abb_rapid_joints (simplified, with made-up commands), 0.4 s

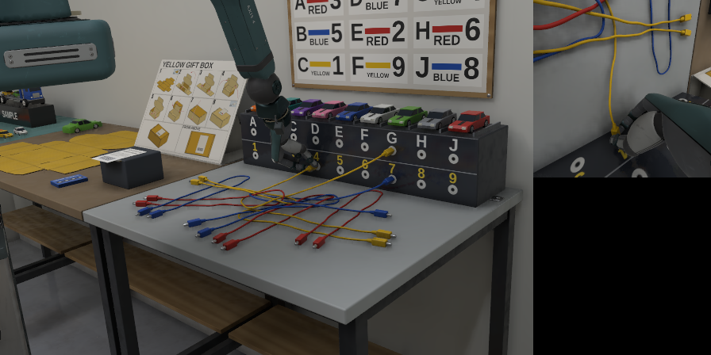R joints -27 77 79 -7 -110, 636 254 36, 77 -24 -59, -28 70 -66, 0, tips 17 38 124, 16 58 125, 7 45 63. Torso joints 809. Base. Camera -28 -909 407, 41 87 -28, 89 -44 -7
MoveAbsJ [-27.2,77.3,79.3,-6.6,-110.0], v10, fine, tool0;
g_MoveTo 0.0;
Set_thumb [16.6,37.8,123.5];
Set_index [15.8,57.7,125.4];
Set_middle [6.7,45.1,62.9];
Set_torso [809.0];
Set_base [0.0,0.0,0.0];

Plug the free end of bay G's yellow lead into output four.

MoveAbsJ [-26.9,77.7,77.4,-5.5,-110.8], v20, fine, tool0;
Set_thumb [18.3,68.8,107.7];
Set_index [22.8,24.9,107.4];
Set_middle [6.7,45.1,63.0];
